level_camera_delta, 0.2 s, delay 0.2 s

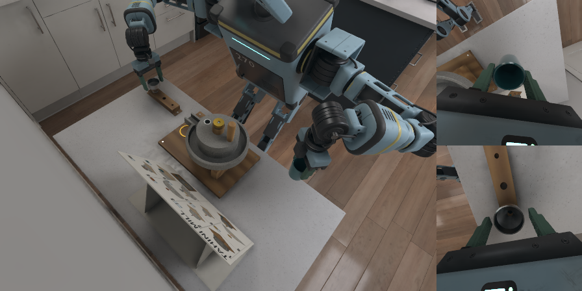R -255 787 879, 16 98 -15, -69 0 -73, 75. L 276 649 384, -1 100 1, 14 1 -99, 57. Base. Camera 864, 4 82 57, 100 -4 0

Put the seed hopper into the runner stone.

R500505500500500500499 L500500500500500500496 B500500500
